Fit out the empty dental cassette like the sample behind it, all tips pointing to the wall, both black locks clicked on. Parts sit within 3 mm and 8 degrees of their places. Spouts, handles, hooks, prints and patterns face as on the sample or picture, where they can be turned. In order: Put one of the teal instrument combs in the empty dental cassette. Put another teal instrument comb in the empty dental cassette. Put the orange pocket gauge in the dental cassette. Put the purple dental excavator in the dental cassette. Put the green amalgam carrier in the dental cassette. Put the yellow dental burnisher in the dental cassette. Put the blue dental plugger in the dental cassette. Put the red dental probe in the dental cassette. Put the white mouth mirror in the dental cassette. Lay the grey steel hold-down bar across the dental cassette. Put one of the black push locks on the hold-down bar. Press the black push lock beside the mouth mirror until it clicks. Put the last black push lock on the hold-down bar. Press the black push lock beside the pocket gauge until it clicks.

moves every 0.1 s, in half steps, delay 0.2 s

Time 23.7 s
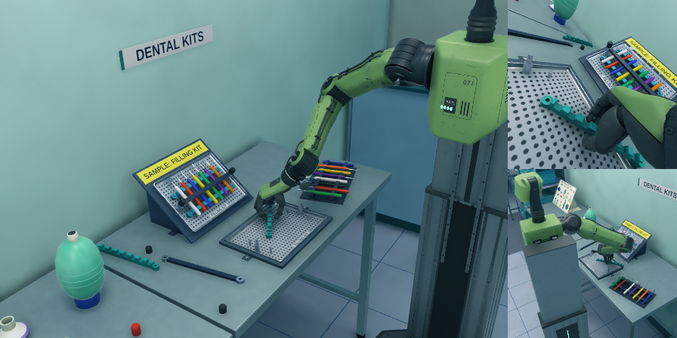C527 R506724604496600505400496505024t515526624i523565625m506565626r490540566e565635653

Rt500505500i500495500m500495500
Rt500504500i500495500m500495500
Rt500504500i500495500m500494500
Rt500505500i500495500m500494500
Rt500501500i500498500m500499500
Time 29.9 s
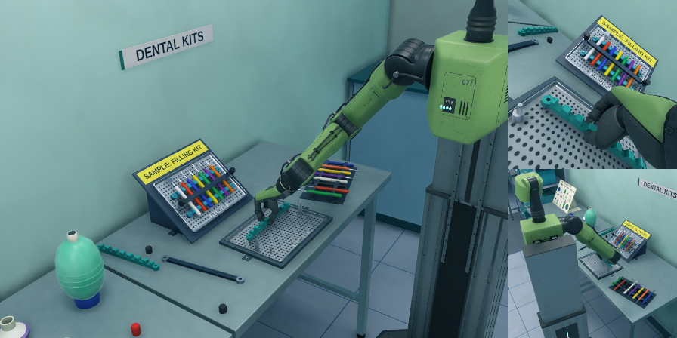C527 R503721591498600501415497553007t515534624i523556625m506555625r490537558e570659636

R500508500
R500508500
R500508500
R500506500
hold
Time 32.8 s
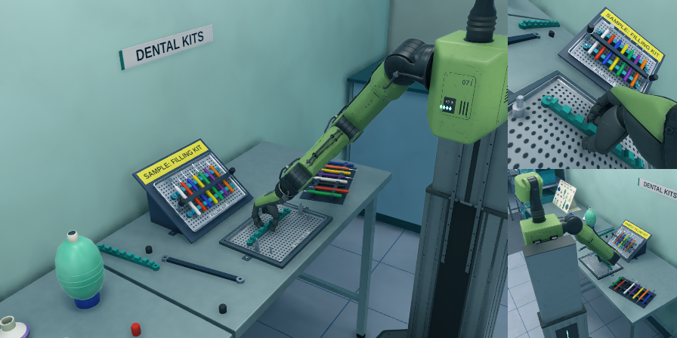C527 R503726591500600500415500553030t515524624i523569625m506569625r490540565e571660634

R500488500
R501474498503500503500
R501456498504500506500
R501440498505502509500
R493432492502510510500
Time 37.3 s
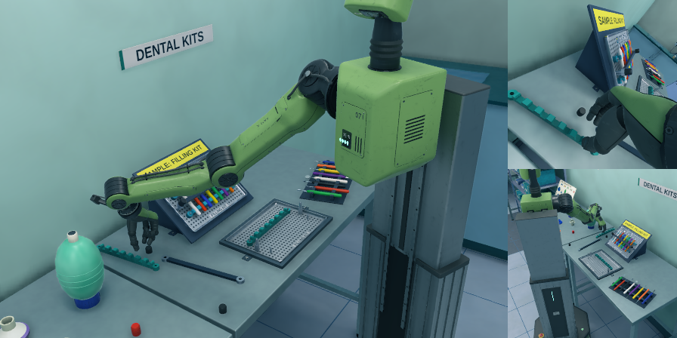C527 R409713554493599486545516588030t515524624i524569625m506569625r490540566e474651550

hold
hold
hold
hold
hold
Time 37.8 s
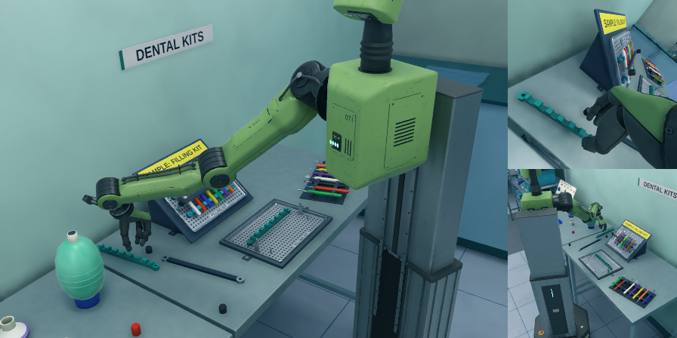C527 R407713553492599486546516587030t515524624i524569625m506569625r490540566e471651548

hold
hold
hold
R502512501
R499526502
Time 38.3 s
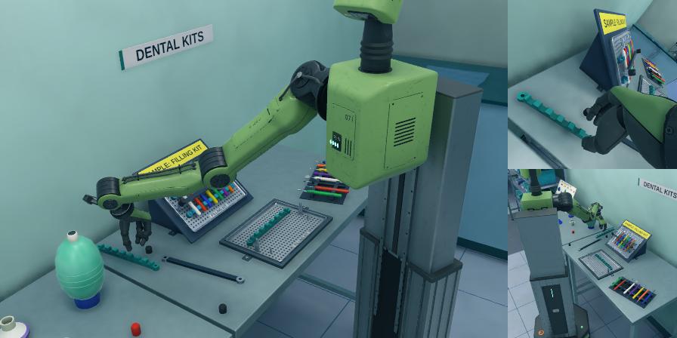C527 R407713553492599486546516587030t515524624i524569625m506569625r490540566e471651548

R499540502497500501500
R499544502
R502542501497502503500
R500534500
R500524500497500501500
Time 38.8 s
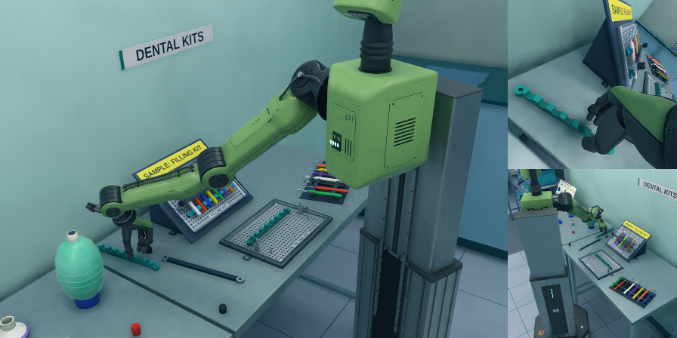C527 R407722554492598484546518587030t515524624i524569625m506569625r490540566e470650546

R500514500
R500508500
hold
hold
R500502500500500500500
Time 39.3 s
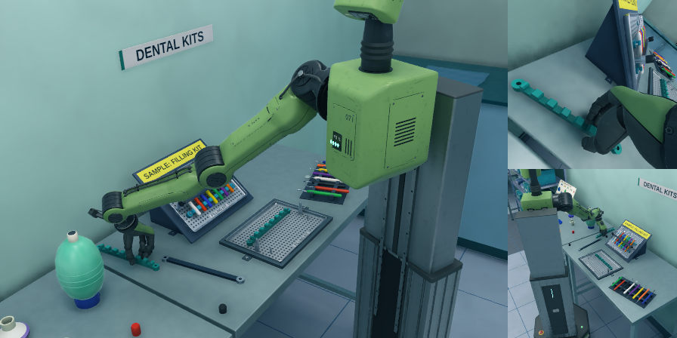C527 R407726554491598482546520586030t515524624i524569625m506569625r490540566e469649545

R498502499
Ri499501500
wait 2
Rt500505500i500496500m501495500
hold
Rt500505500m500495500
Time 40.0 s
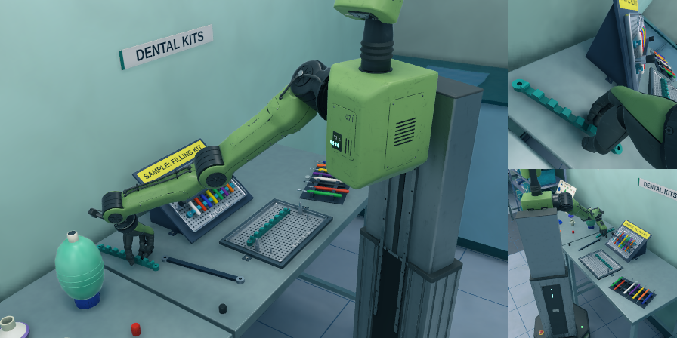C527 R407726554491598482546520586028t515525624i523569625m506568625r490540566e469649545

Rt500505500i500496500m500494500
Rt500504500i500496500m500495500
Rt500505500i500496500m500494500
R500500500t500505500i500496500m500494500
Rt499500500i500496501m500497500
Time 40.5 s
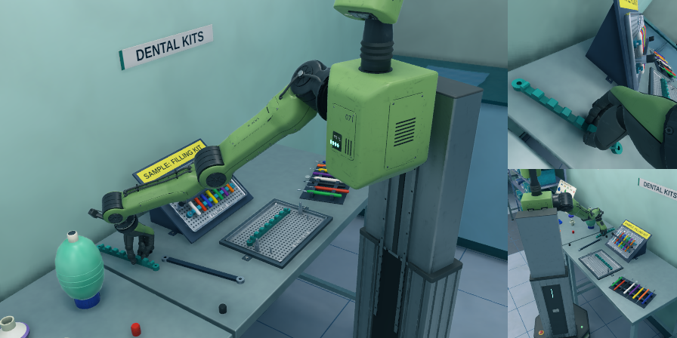C527 R407726554491598482546520586013t515532625i523562625m507559626r490540566e469649545

Ri500496500m500500499
Rt500500499i500495500
Ri500494499
Rt501508498i500497499m500496499
Rt502518495i499494497m499492497r500500498
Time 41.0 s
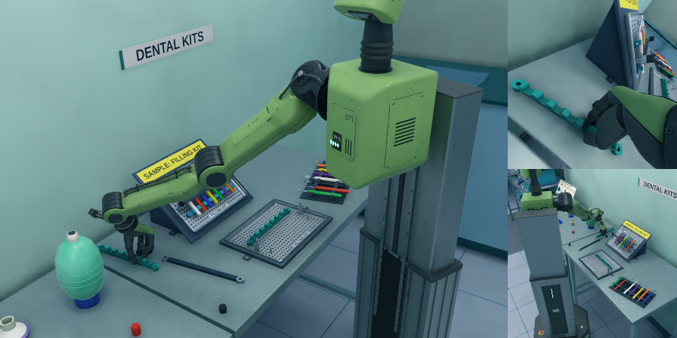C527 R407726554491598482546520586011t515531625i524556626m507558625r490540566e469649545

Rt503526491i498490496m499488495r500500497
Rt503526490i497489495
Ri497488495m499488494r500500497
Rr500500497
hold
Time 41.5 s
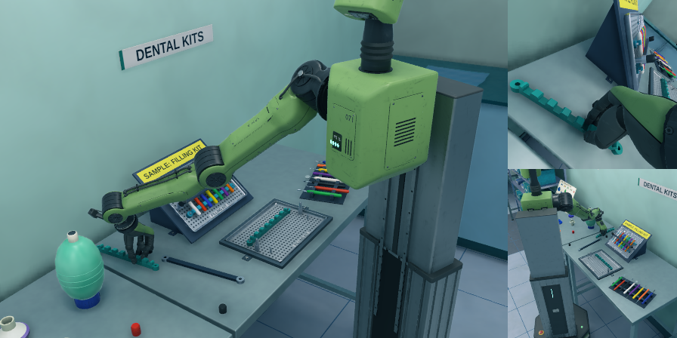C527 R407726554491598482546520586007t515535624i523556625m506557625r490540563e469649545

Rr500500497
Rr500498498
hold
hold
hold
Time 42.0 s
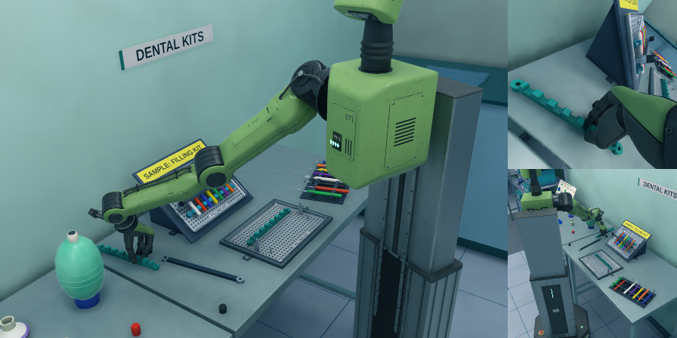C527 R407726554491598482546520586007t515535624i523556625m506557625r490538559e469649545

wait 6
R500490500
R501478498503500499500
R498456499504500500500
R501438498505498498500
R502420492503488497500
R505412485502478496500
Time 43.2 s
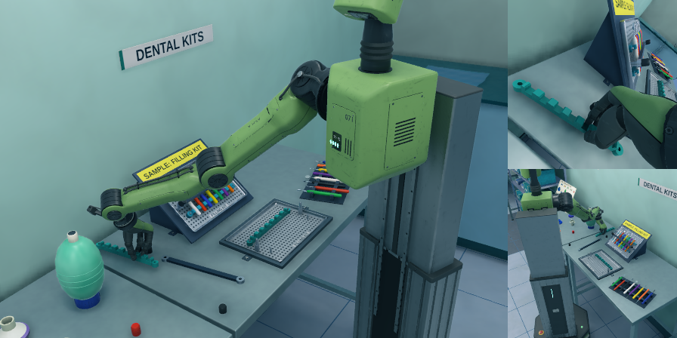C527 R407720554491598485546518587007t515535624i523557625m506557625r490538559e471651548

R502412486500466500500
R501420489499456506500
R500428491500450513500
R500432491503450517500
R501430489506450520500
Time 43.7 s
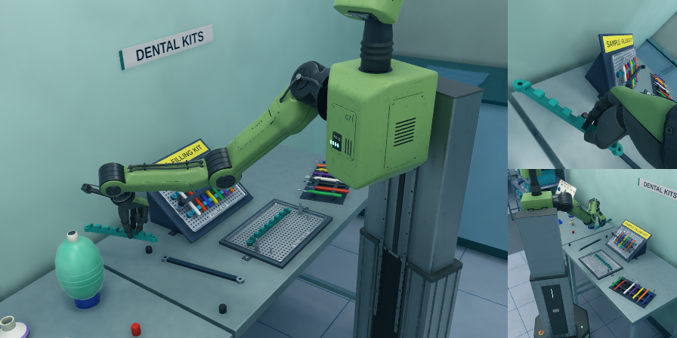C527 R407698551494599484520517597007t515535624i523557625m506557625r490538559e477656556

R504424486508448521500
R508418484511448520500
R511416481512450517500
R518420475513450515500
R522428471515450511500
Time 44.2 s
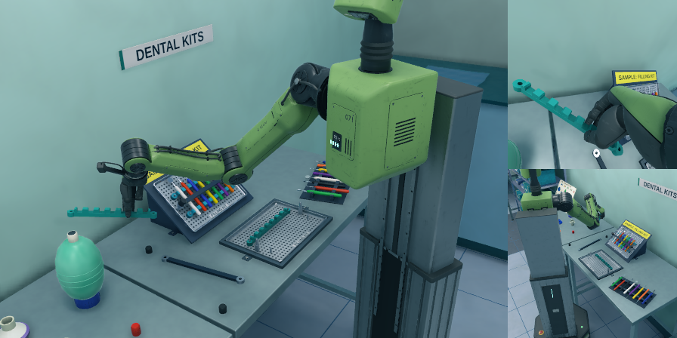C527 R408678548483598486471509595007t515535624i523557625m506557625r490538559e483657567

R527442464516448508500
R532456460516448503500
R533472456516450499500
R533484458515456496500
R522502471510472493500
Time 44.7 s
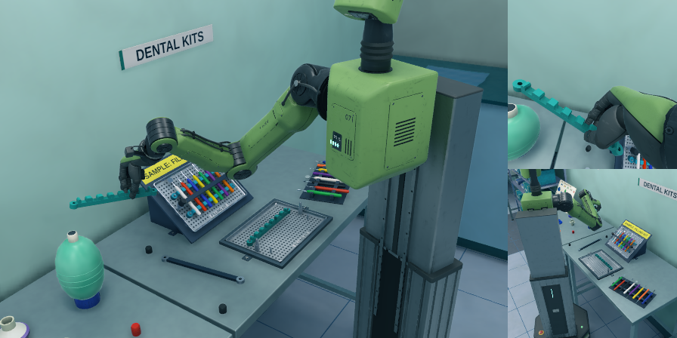C527 R415662540481598491431493572007t515535624i523557625m506557625r490538559e485658570

R512514483503488493500
R503514493
R501506498499500497500
hold
R501498498
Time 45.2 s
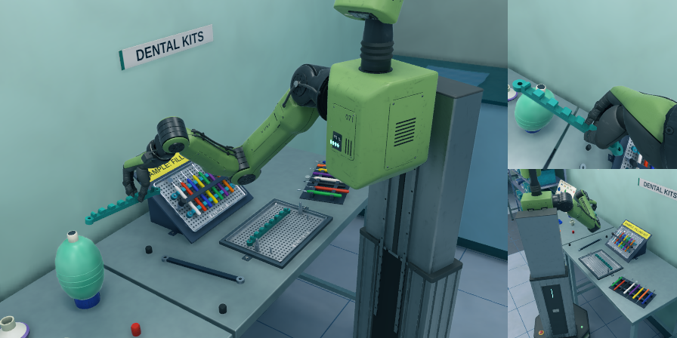C527 R419663535487599494419493558007t515535624i523557625m506557625r490538559e487660568

hold
B496500501
B488500502
B478500502
B470500503
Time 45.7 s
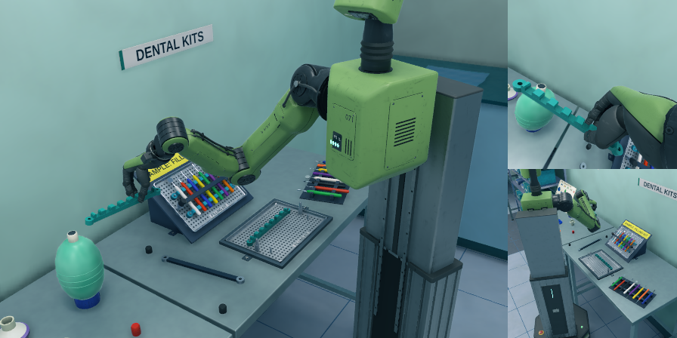C527 R420663535488599494419493558007t515535624i523557625m506557625r490538559e488660569

B462500505
B455500506
B448500506
B442500506
B437499507
